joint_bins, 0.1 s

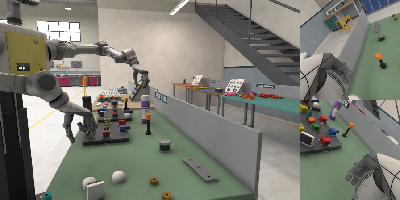R joints 42 67 -66 123 56 -40 16, 549 -203 112, 0 1 -100, 58 82 1, 41, tips 14 22 134, 26 79 135, 6 79 136, -11 43 71. L joints 50 92 -62 124 67 -42 36, 586 391 259, 0 0 -100, -94 35 0, 45, tips 14 -20 134, 26 -81 136, 7 -82 136, -11 -43 71. Torso joints 764. Base. Camera 982 -786 349, -27 95 -15, 96 27 -1

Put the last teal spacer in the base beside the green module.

130 135 126 121 145 135 112 100 128 128 128 128 128 128 128 128 128 128 128 128 128 128 128 128 128 128 128 110 128 128 128 128 128 128 128 128 128 128 128 128 128 128 128 128
